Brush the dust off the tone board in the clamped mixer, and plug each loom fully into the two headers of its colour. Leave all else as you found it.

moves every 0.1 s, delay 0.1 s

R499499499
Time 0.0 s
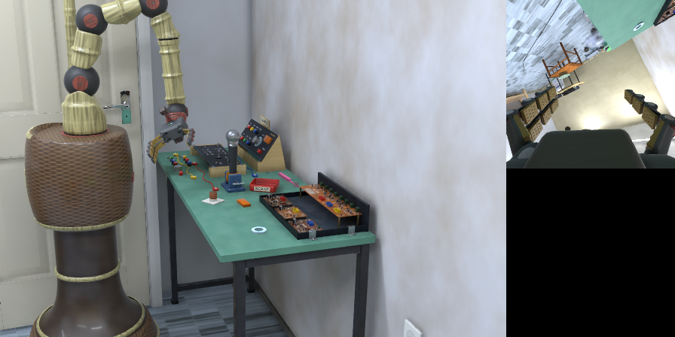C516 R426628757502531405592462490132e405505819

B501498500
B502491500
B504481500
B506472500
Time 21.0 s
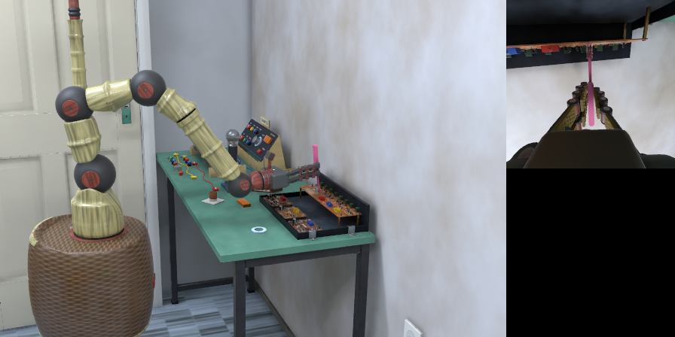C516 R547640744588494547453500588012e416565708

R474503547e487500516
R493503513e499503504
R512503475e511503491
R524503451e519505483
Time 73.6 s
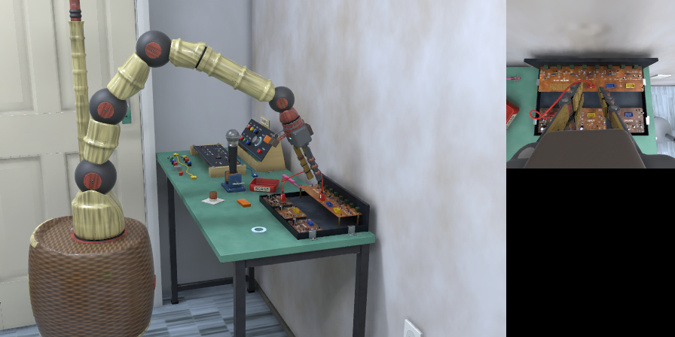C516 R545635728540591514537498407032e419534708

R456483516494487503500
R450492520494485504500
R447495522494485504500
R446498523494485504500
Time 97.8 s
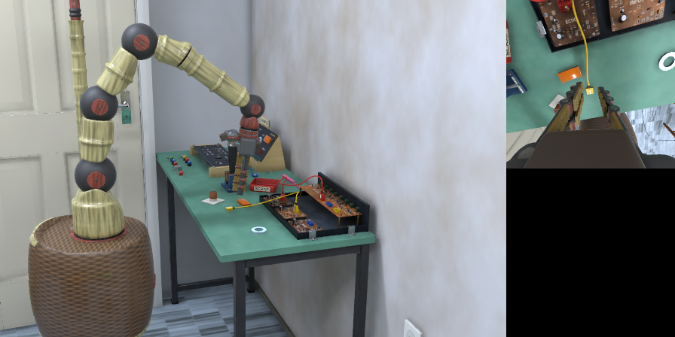C516 R486657739483598497512499401032e413533715

hold
hold
R497506499501498499500
R494514499501496500500
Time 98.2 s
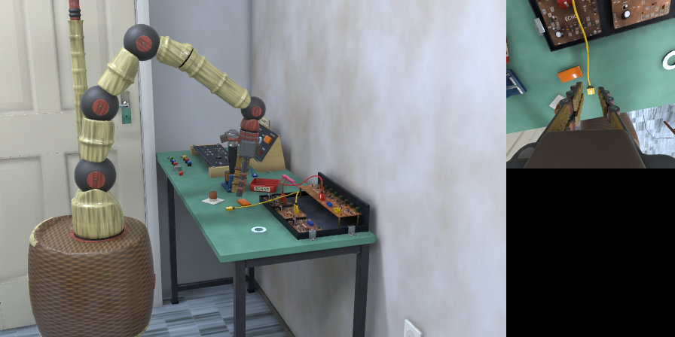C516 R486658739483599498513500401032e413533715

R492519499500494500500
R492520500500493500500
R492518500500495500500
R494515499500497500500
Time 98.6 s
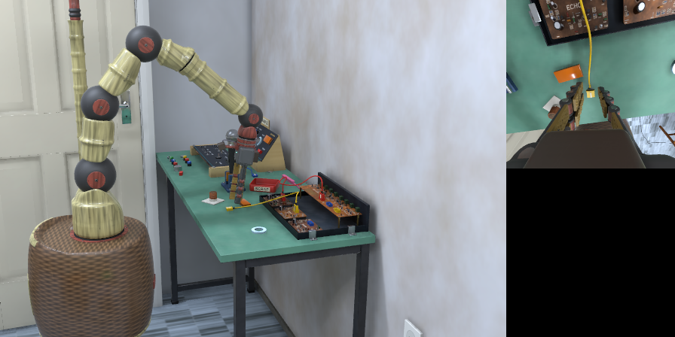C516 R483665739483598496521500402032e416535717

R497510498
R498508498
hold
hold
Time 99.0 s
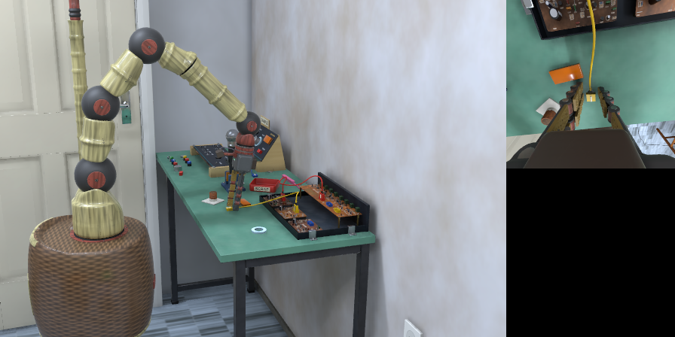C516 R482669739483598496522500402032e417535717

R498501499500500500468
hold
hold
hold
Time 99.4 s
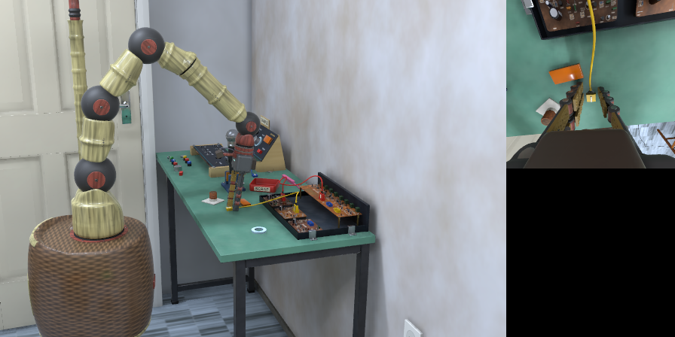C516 R482670739483599497522500402031e417535717

hold
R499501498
hold
hold
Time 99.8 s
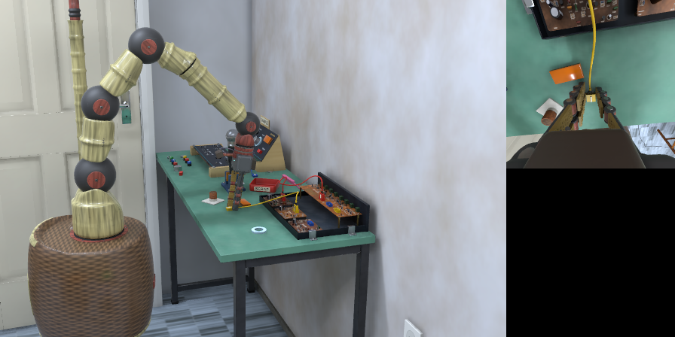C516 R482670739483599497522500403021e417535717

hold
hold
hold
hold
R500491497502498495500
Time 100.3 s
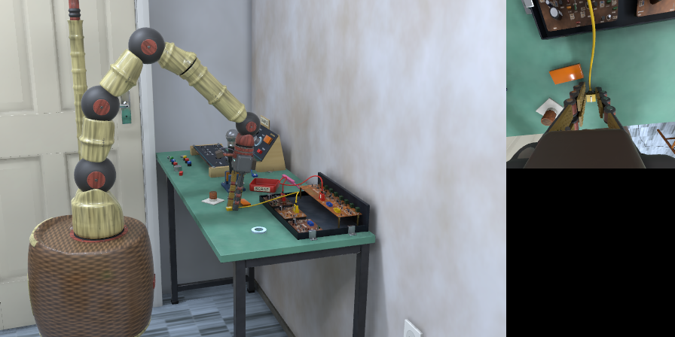C516 R482670739483599497522500403021e417535717

R501482495505496491500
R503473491507494487500
R505471488508492486500
R508471487508492485500
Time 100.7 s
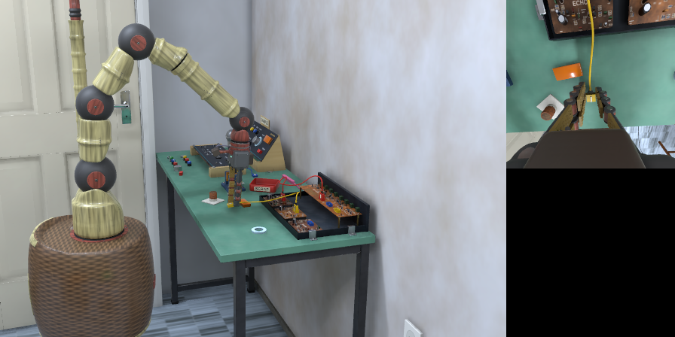C516 R483663737497600503529504404021e403530711

R510474486509492485500
R513480483509492485500
R515485480508492485500
R516490478508493485500
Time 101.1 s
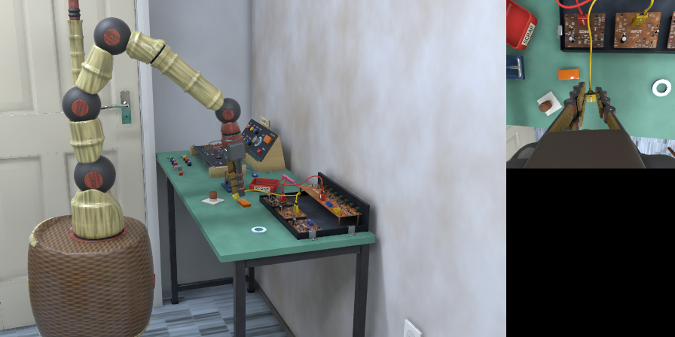C516 R489653730519596519543509410021e391528706

R517493476508493485500
R517495475508492485500
R517495475508492485500
R517495475508492484500
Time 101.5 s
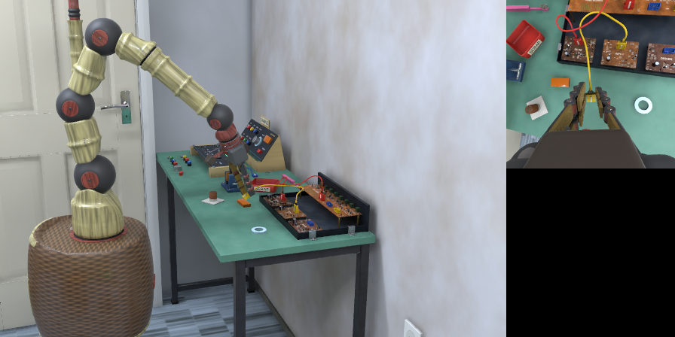C516 R495651722534589532553510416021e388529703

R516497476508492484500
R514505479508492484500
R513513482508492485500
R511521484508492485500
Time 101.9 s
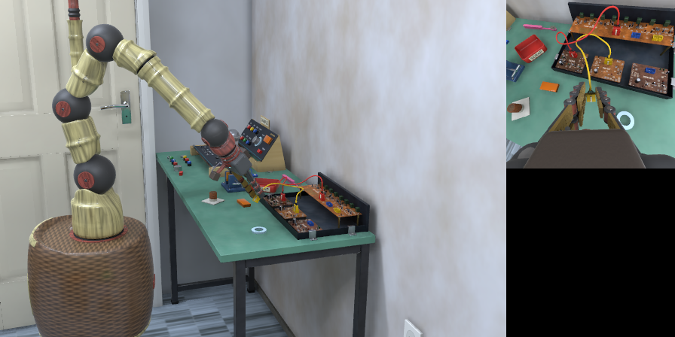C516 R503653712548573548565507425021e393535699

R509523486508492484500
R508524487508493485500
R506522489507494487500
R503518493504496492500
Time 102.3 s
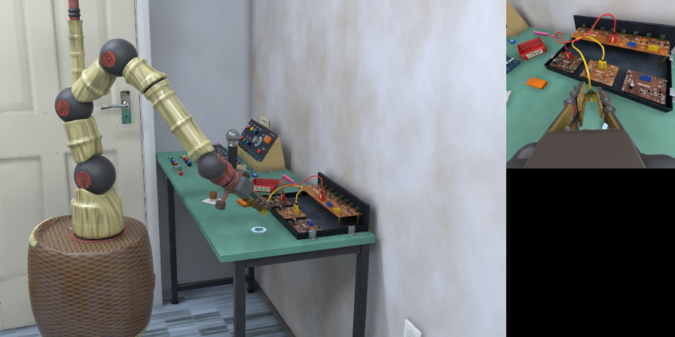C516 R507662707555558560573502431021e405546691

R500514497
R497507498497500502500
R495504497494500505500
R494504497491500508500
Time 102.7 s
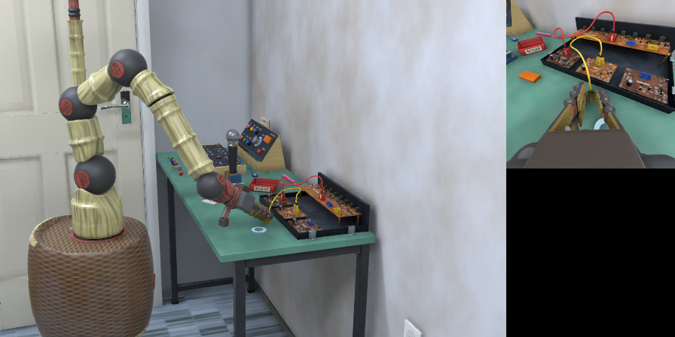C516 R507666706556555562574500433021e407548689

R495504497490500510500
R497503499488500512500
R499502501486500513500
R499502502485501513500
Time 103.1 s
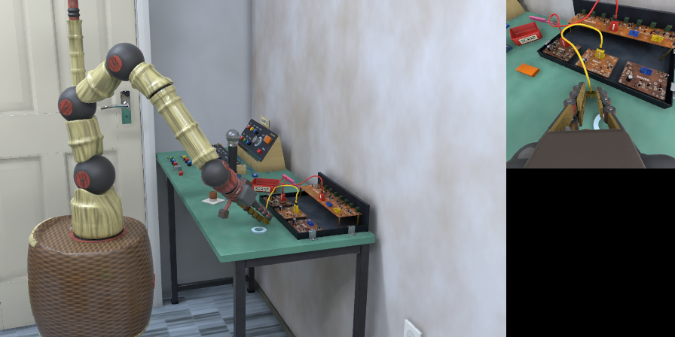C516 R507667705547571553575500434021e406542693

R499502502486501513500
R499501502487500512500
R500501502489500510500
R499501501493500505500
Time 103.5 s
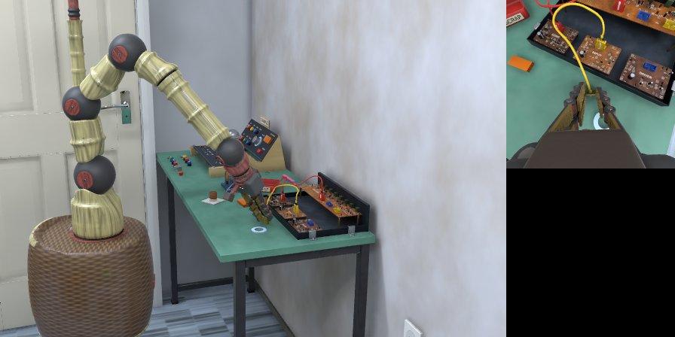C516 R507667705533587537575500433021e408538697

hold
R498501500500500500500
hold
R499500500
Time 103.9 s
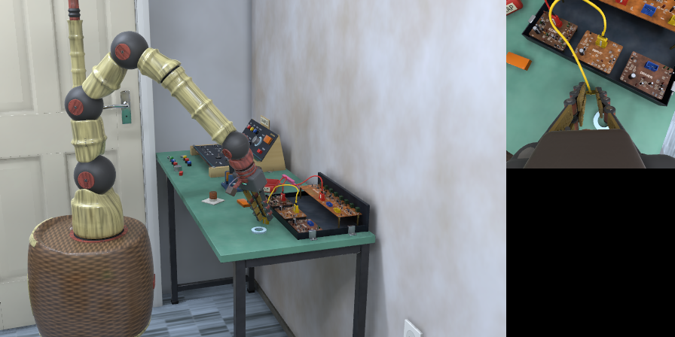C516 R507667705531589534574500433021e408537697

R500494500499502500500
R504486500500505500500
R511475499500508500500
R519471497500509500500
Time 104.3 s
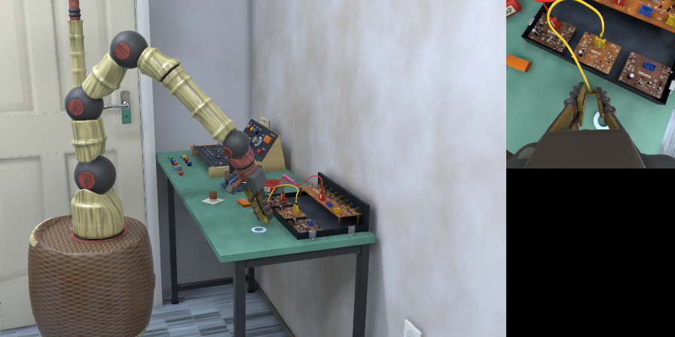C516 R509662705533589532570500429021e406536698

R530472496500511499500
R538476495501512499500
R544479494501513499500
R545482494500513499500
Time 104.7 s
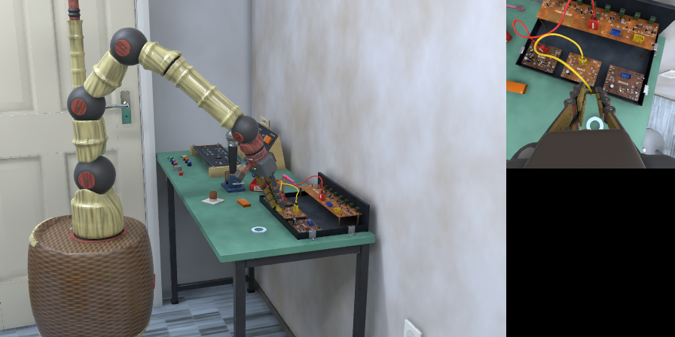C516 R522653704537589527559500420021e411535698

R546483494500513499500
R546483494500512498500
R546485494500512498500
R546489495500512498500
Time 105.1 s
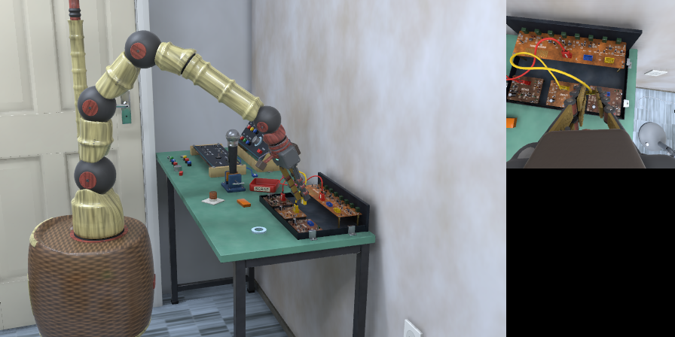C516 R541647701541589520544500410021e422538698

R543494496500511499500
R538498498500509499500
R529501500500506498500
R519503501
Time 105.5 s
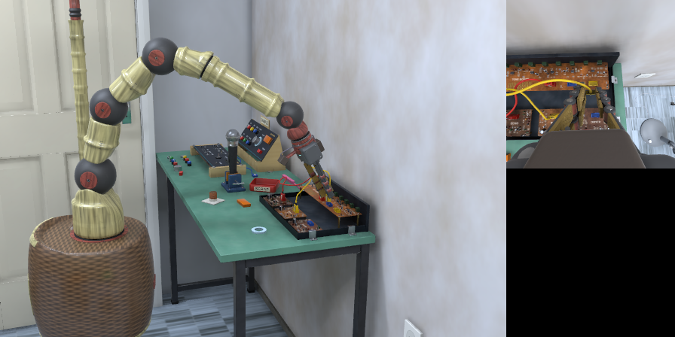C516 R559645700544589514531500405021e433543699

R509501501500501499500
R502499500
hold
hold
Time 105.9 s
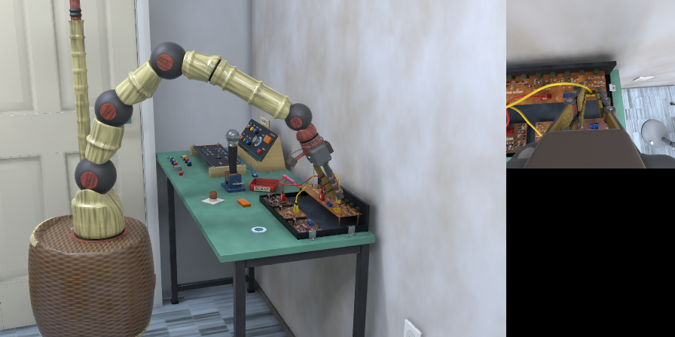C516 R563646700545588513529499404021e435544699

R498504500
R498509500501501499500
R498511500
R498508500
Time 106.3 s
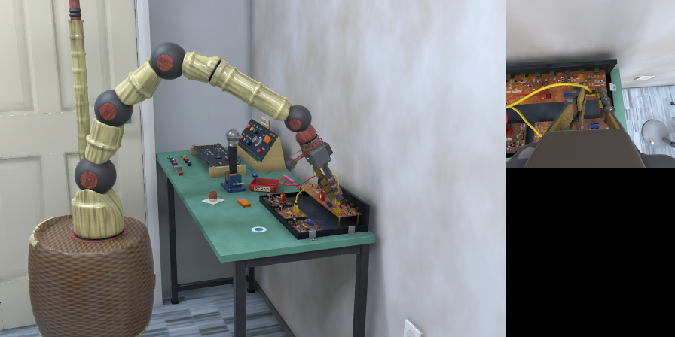C516 R563649700546588513528500404021e436545699

R498505500
R499503500
R501502500
R502502501
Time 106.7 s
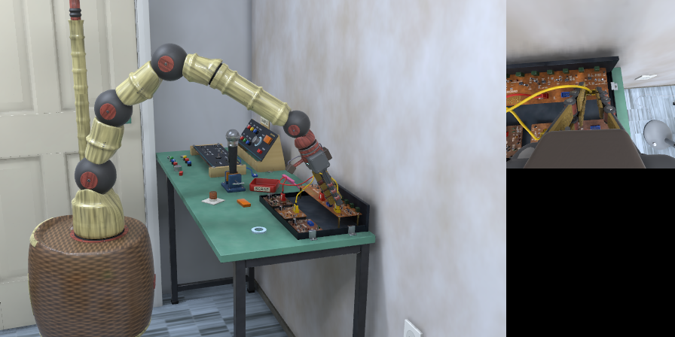C516 R562652701546588513528500404021e437546699

R500503500
R499504500
R498508500
R497513499
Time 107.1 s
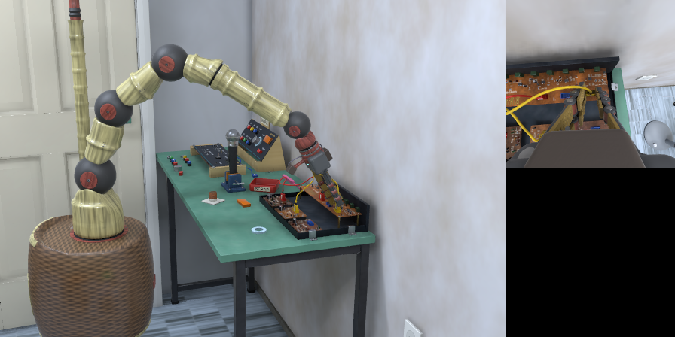C516 R563652701547587514528500404021e437546699

R497518500
R497521500
R497518500
hold
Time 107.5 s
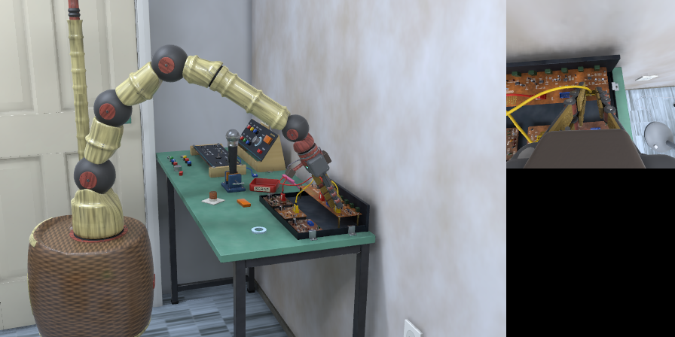C516 R563655701548587513528499404021e438547699

hold
hold
R498506500
R499499500499500502513
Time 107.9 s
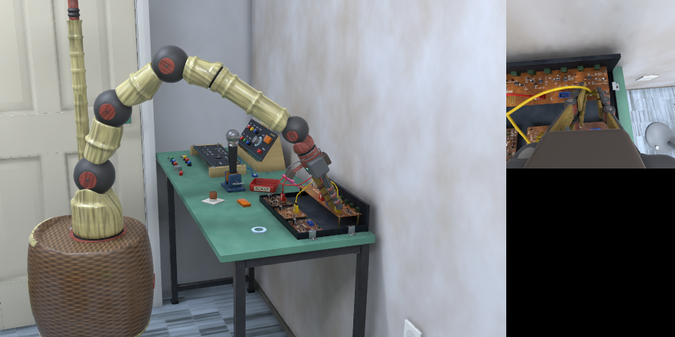C516 R563655701548587514528500404019e438547698

R499497500
hold
hold
hold
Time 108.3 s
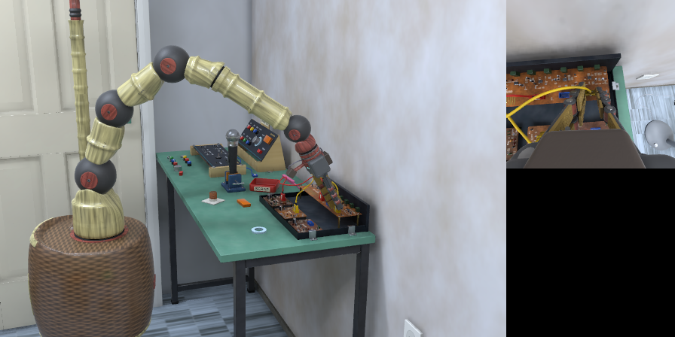C516 R563655701546588513528500404027e438547699

hold
hold
hold
R496489499
R492479498500499500500
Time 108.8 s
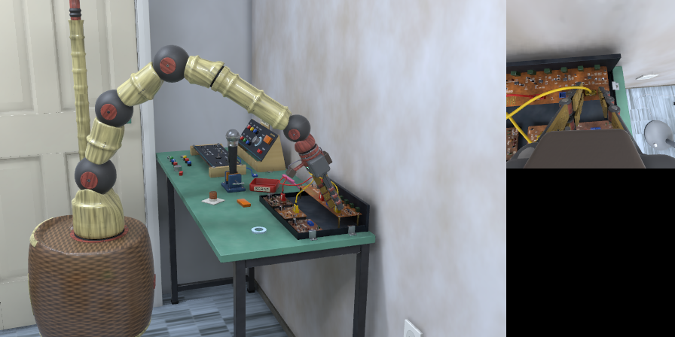C516 R562654701546588513528500404033e437546699

R488465497499498500500
R484458497498496501500
R482456502497492502500
R481461510496489503500
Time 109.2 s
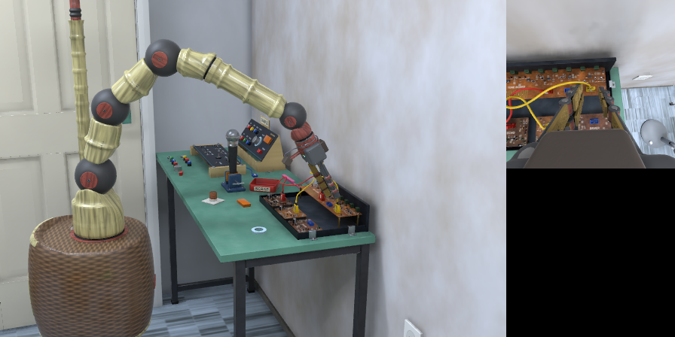C516 R556638700545588514534497406033e428540699

R481471524495486503500
R481481536495484504500
R481490546494483504500
R481494552494483504500
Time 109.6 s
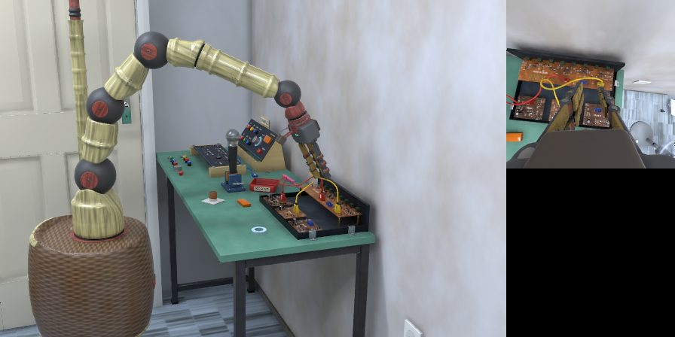C516 R550630710538591516551493414033e423536703

R480498555494483503500
R481497555494483503500
R481497555494483504500
R481497555495483504500
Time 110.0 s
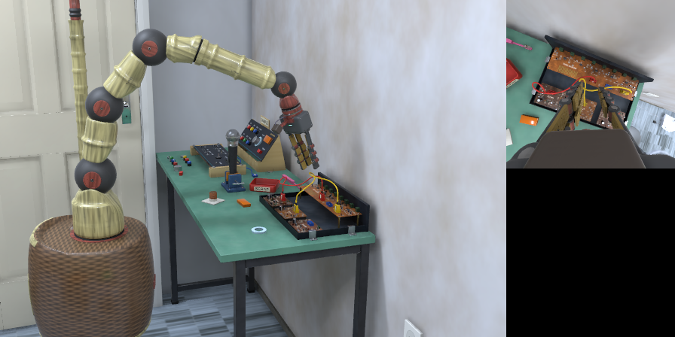C516 R541629736529594515572488432033e421536711

R481499554495483504500
R481498553495483503500
R481498553495483503500
R480498554495483504500
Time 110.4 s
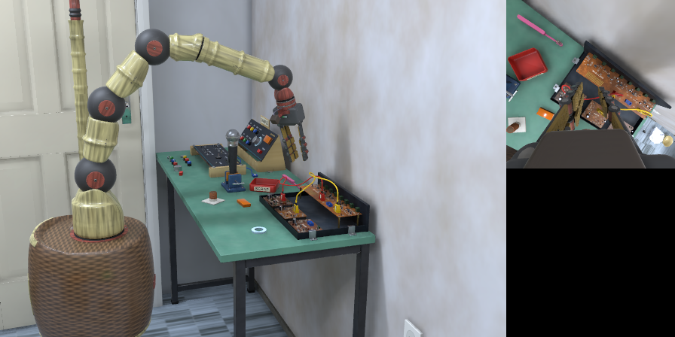C516 R534629756522597513586487450033e422537719

R480501553495483504500
R481504553495483504500
R480508552495483503500
R480510552495483503500
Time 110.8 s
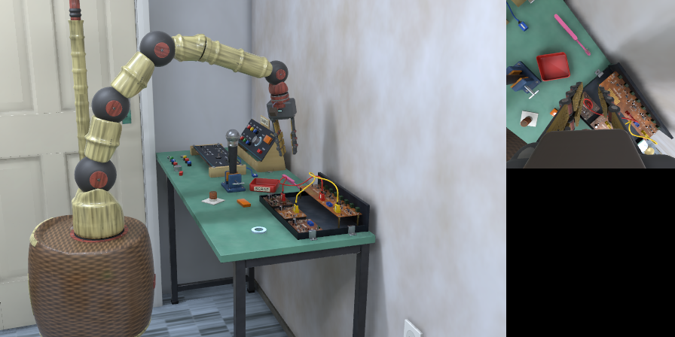C516 R526631778514599509596489473033e425540729

R479511551495483503500
R479512550495483504500
R478514549494483504500
R477517548494483503500
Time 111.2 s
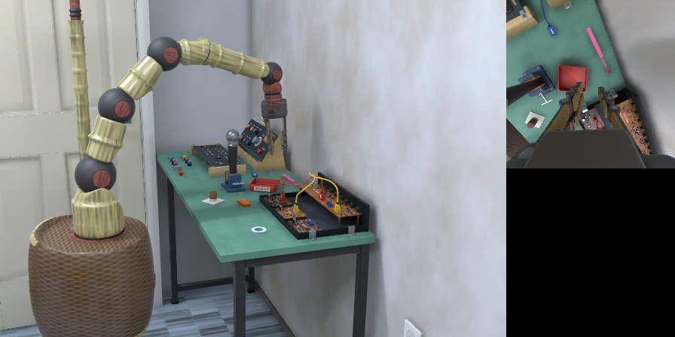C516 R518636799508600503600492498033e428546742

R474519546495483503500
R473520545496484503500
R472520543496486503500
R473521543497489502500
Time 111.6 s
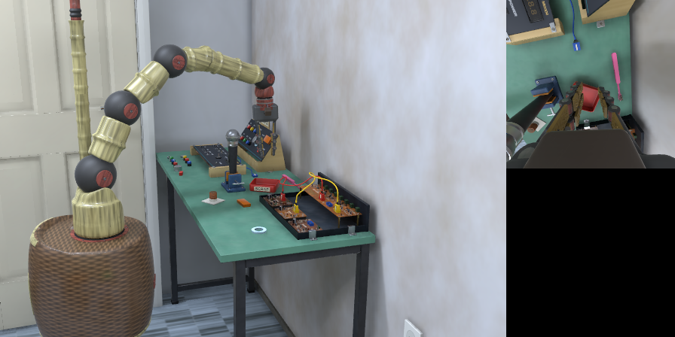C516 R508645819504600496598497522033e429553755

R475522540498493501500
R478521536500496501500
R483517528
R488512519501500500500
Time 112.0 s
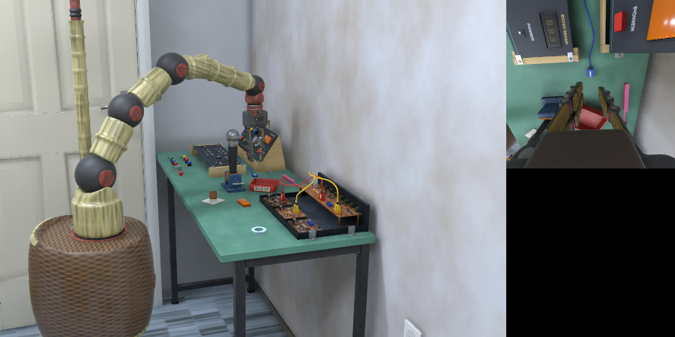C516 R498654835502600493595500531033e428560765

R493505509
R497500502
hold
hold
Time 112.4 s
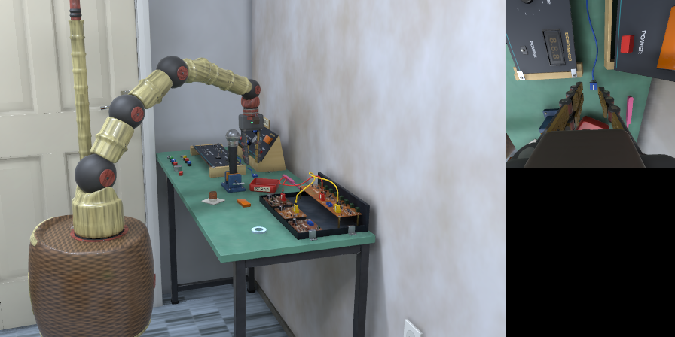C516 R496657839502600493595500531033e428561766

hold
hold
R501505500
R502513500
R504519499500501500500
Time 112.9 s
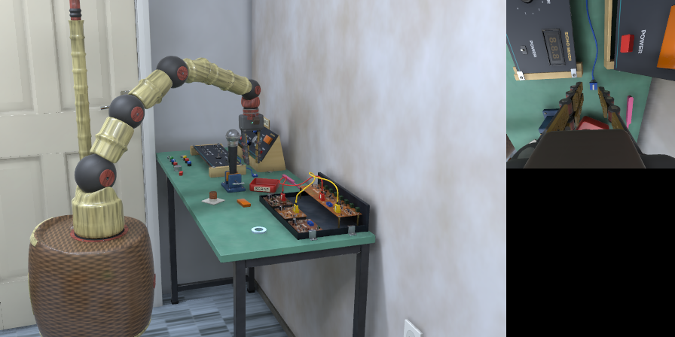C516 R496658839502600494595500531033e429562767

R504519499
R502516499500501500500
R500512499
R499509499
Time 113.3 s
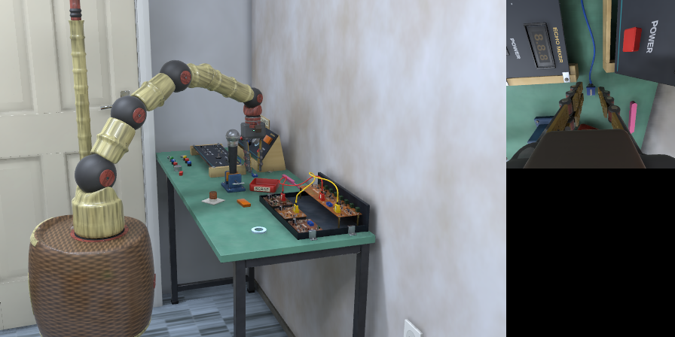C516 R498667840502600493595500530033e431566769

R499507498
R499503499
hold
R499498499
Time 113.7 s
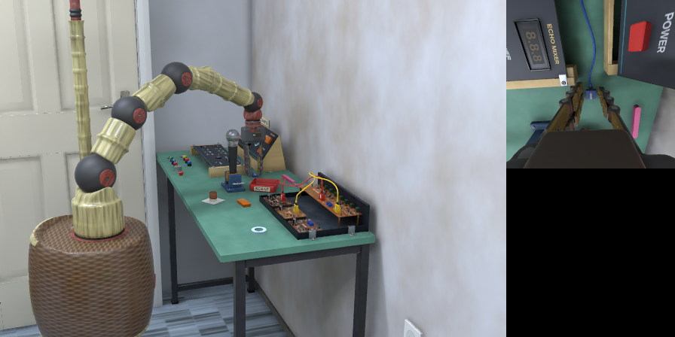C516 R498669839502600493595500530033e431566769

R499498499500500500467
hold
hold
hold
hold
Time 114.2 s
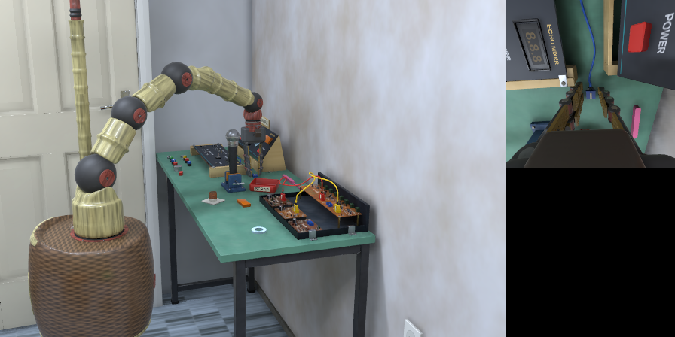C516 R498669840502600493595500530032e431566769

hold
hold
hold
hold
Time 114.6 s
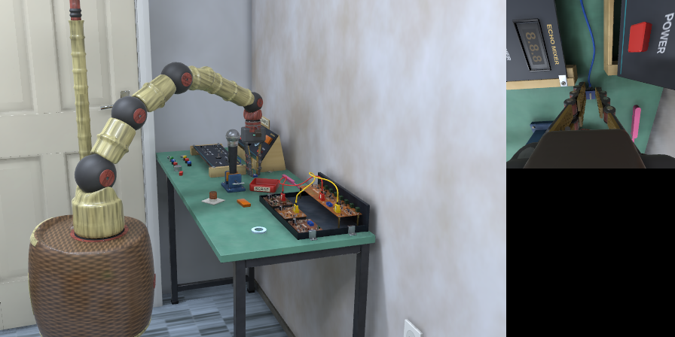C516 R498669839502600493595500530020e431566769

hold
R500497496
R502496491
R503496487
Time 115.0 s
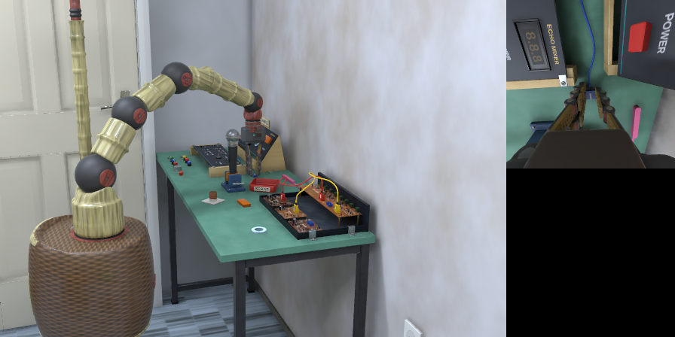C516 R498669839502600493595500530020e431566768

R503497486
R502498489500500500512
hold
R499499498
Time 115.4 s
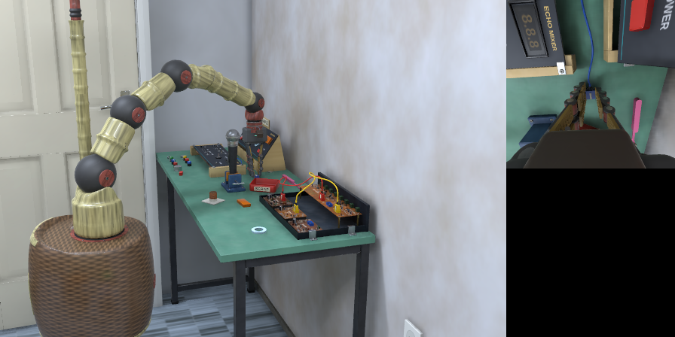C516 R500669834502600493595500530020e432564766

hold
hold
hold
hold
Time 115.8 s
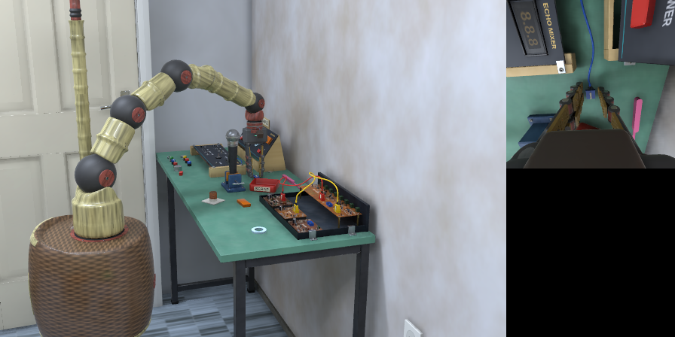C516 R500669834502600493595500530032e432564766

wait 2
R497498504496498498500
R496499508492497497500
R496502508493498497500
R498503503
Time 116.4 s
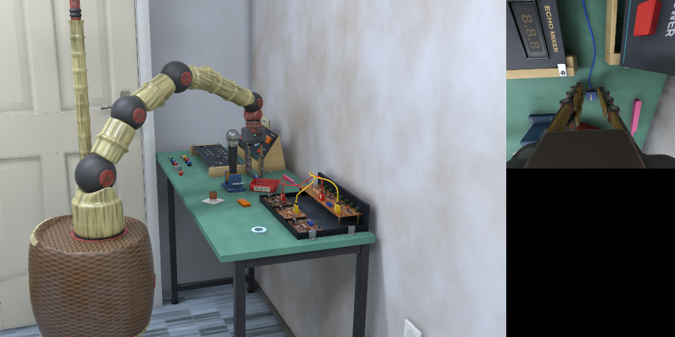C516 R499669837505599486595500532032e431567771

R499502499500500500468
R499502498
hold
hold
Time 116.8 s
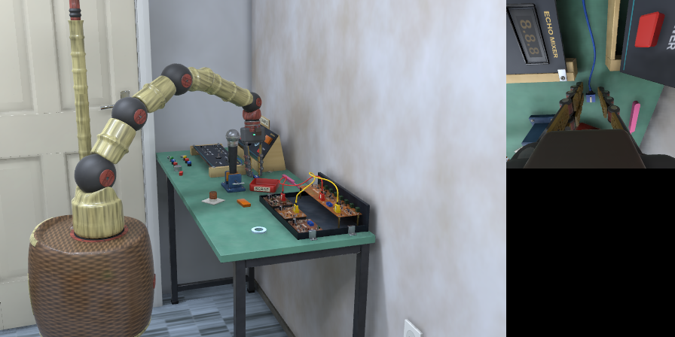C516 R499669837504599486595500532030e431568771

R500502499500500499500
hold
hold
hold
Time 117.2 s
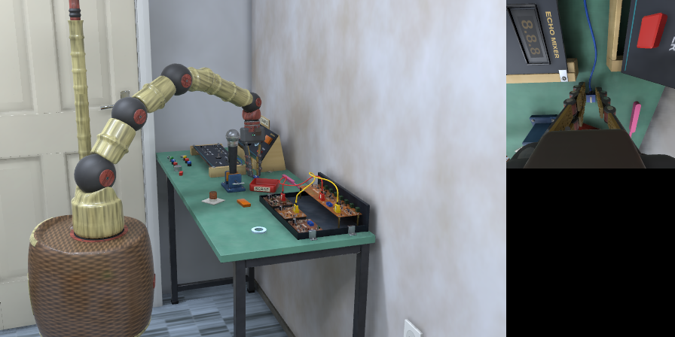C516 R498669837505599485595500533021e431568771

hold
hold
R500489498501500500500
R500475498503500500500
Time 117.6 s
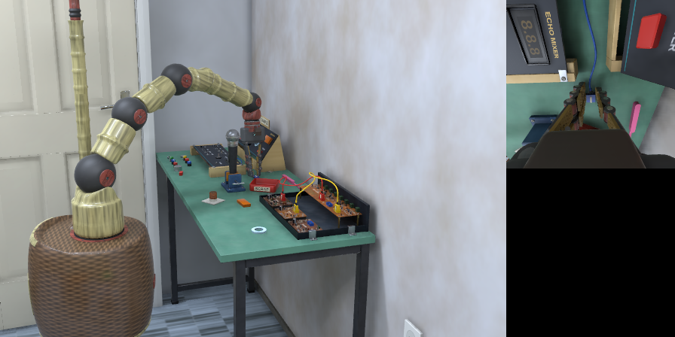C516 R499669837504599486595501533021e431568771

R500456498506500501500
R499446497507500502500
R499442497508500503500
R499443498509500504500
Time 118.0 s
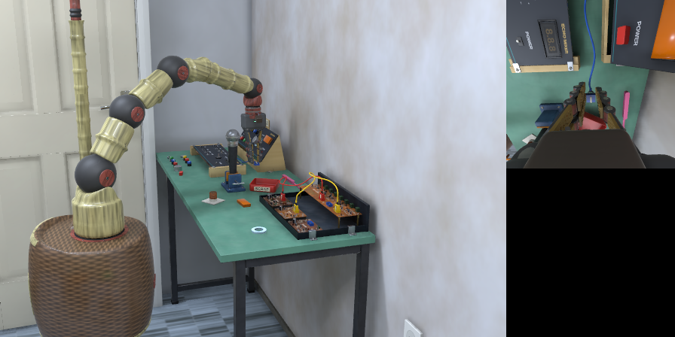C516 R499649836502600495595499533021e428558764

R500445498512500504500
R500446498514500505500
R500448497517501506500
R500449497518500506500
